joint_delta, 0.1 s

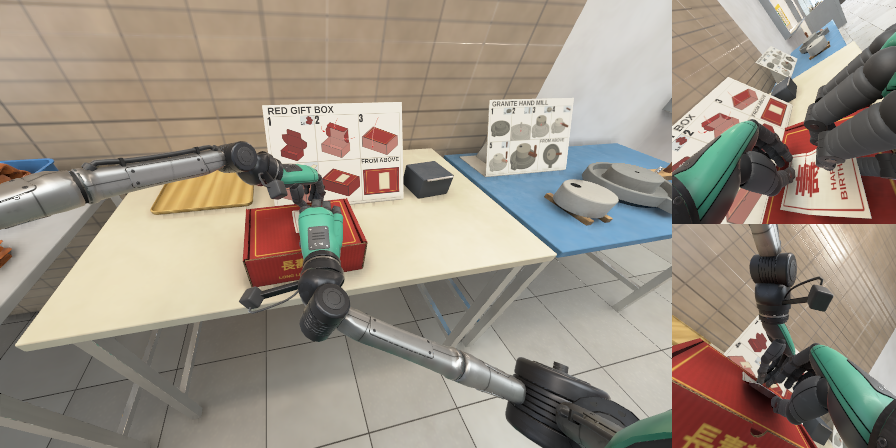R joints 33 27 -56 122 132 75 -114, 540 -62 132, 78 -14 -60, 61 -2 79, 19, tips 14 28 125, 21 62 125, 4 62 126, -12 63 122, -27 65 110. L joints 101 19 -102 69 117 -30 -28, 634 -73 111, 13 -22 -97, -44 86 -25, 7, tips 15 -36 124, 21 -58 125, 4 -58 126, -12 -59 122, -28 -61 109. Torso joints 212. Base. Head -12 32. Camera 159 -18 469, 73 -18 -66, -21 -98 3

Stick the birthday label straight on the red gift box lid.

R500500501499501499500499t500500500m500500500l500500500 L492498500497498503496501t500500501i500500500r500500500l500500500 B500500500
